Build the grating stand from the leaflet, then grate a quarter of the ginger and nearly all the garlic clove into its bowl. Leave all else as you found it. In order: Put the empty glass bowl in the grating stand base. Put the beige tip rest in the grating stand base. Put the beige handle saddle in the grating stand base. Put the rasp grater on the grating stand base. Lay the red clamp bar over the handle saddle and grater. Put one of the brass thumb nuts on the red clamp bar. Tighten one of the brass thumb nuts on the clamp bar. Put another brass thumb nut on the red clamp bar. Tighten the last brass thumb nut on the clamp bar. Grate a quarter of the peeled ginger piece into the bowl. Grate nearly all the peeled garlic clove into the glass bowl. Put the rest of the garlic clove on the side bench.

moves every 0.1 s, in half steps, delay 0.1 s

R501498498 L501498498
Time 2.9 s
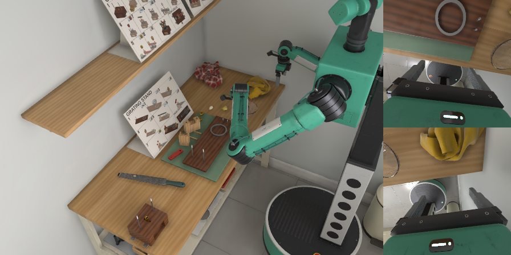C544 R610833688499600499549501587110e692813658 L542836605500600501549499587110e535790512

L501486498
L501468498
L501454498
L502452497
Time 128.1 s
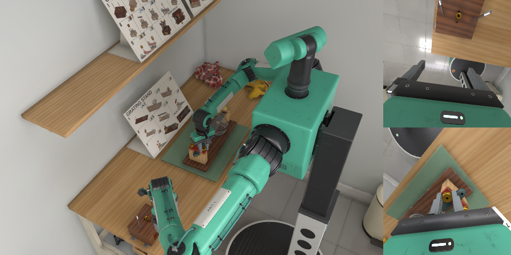C544 R492839559500600500411499454025e556769627 L454822451500600501550499586110e480738366

R504504500500614500500e517536486
R506504501501616498500
R506504501501616498500
R506504501501616498500
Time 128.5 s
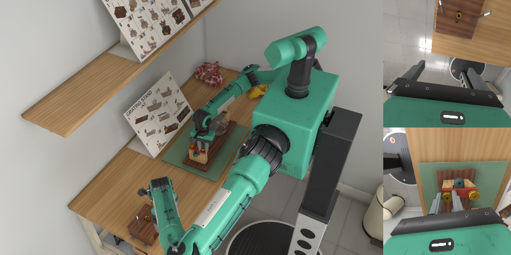C544 R492839559499600499410500544025e560777624 L454822451500600501550499586110e480738366

R506504501500614500500
R506504501500614500500
R507504499501614498500e518540475
R507504499501614498500
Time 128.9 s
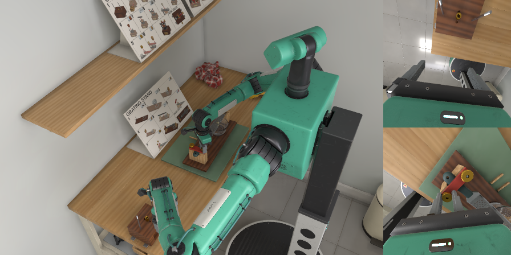C544 R492839559499600500472500596025e565786620 L454822451500600501550499586110e480738366

R507504499500614500500
R507504499500614500500
R508504498500614500500
R508504498498614499500e518542458
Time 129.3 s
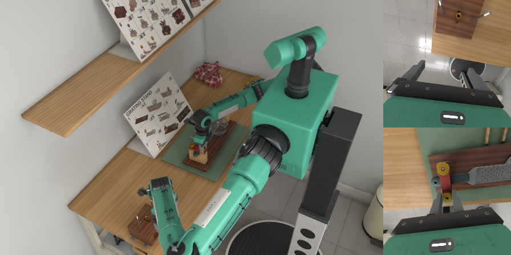C544 R492839560499600500551500586025e569794614 L454822451500600501550499586110e480738366

R508504498498614499500
R506502497500614500500
R506502497500614500500
R506502497498608499500e516540445
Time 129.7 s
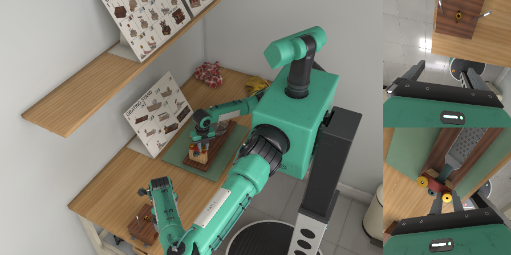C544 R492839560499600500598501520025e573803604 L454822451500600501550499586110e480738366

R506502497498570499500
hold
hold
hold
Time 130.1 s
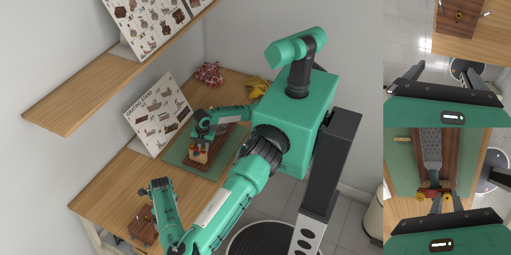C544 R492839560499600500595501470025e575808597 L454822451500600501550499586110e480738366

R506504497500500500510
hold
R503500499
hold
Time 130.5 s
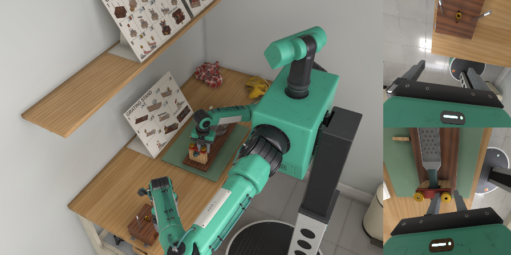C544 R493840559499600500595501470035e576809597 L454822451500600501550499586110e480739366

R502498501498476499500
R502498501498432499500
R504498502500402500500
R504498502500390500500e480456555
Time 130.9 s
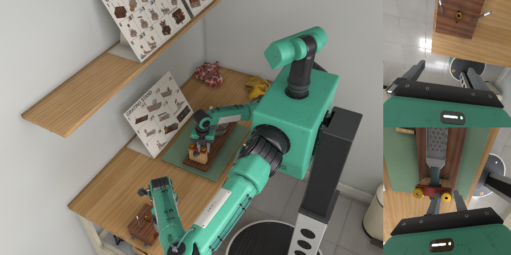C544 R492840559500600500600500492035e575807600 L454822451500600501550499586110e480739366

R502498501498388499500
R502498501498390499500
R504498502498390499500
R504498502497388501500e478454541
